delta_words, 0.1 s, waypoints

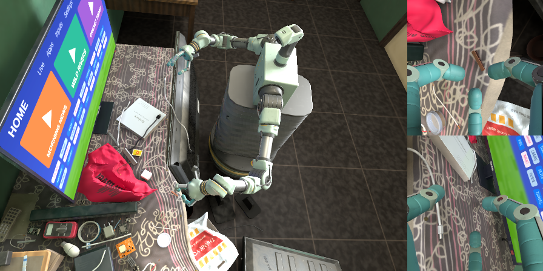R -59 1047 1029, -65 26 -71, -73 -49 48, 64, tips 0 -51 147, 16 10 147, -44 25 147. L 16 1127 329, -64 76 10, 51 32 80, 31, tips 0 26 133, 19 -11 132, -19 -11 132. Camera 1180, 9 87 49, 99 -11 0

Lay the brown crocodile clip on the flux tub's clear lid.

R away 1 tipaway 0 close 1t500500500i500499500m500500500 L left 35 down 25 away 5 ccw 1t500498499i502499501m499499500
